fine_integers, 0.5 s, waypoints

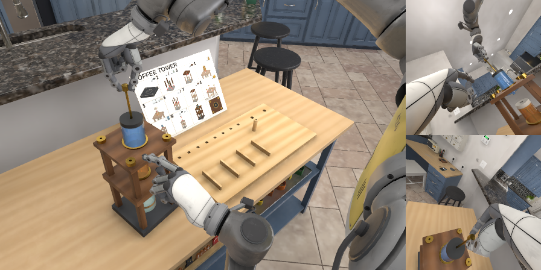R 664 74 478, -1 -1 -100, 80 60 -1, 3, tips 16 36 134, 17 63 135, 7 48 68, -11 46 60. L 495 171 329, 86 6 -50, -50 -3 -87, 0, tips 27 -85 102, 31 -118 131, 5 -44 70, -11 -40 63. Base. Camera 186 463 836, 42 -64 -65, -83 -56 2
66434,7362,47751,-14090,-28063,145,326,1617,3591,13388,1707,6256,13537,708,4818,6812,-1074,4638,6041,49547,17077,32852,-16282,15199,-8755,0,2717,-8523,10219,3111,-11829,13085,541,-4364,6989,-1075,-4026,6334,0,0,0

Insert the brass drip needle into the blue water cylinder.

66406,7355,47197,-14163,-28073,4,41,1619,4806,12985,1887,5044,13108,702,4824,6812,-1072,4598,6038,49539,17074,32853,-16282,15156,-8802,0,2755,-8621,10178,3049,-11758,13158,553,-4336,6882,-1079,-4032,6371,-4,-24,4
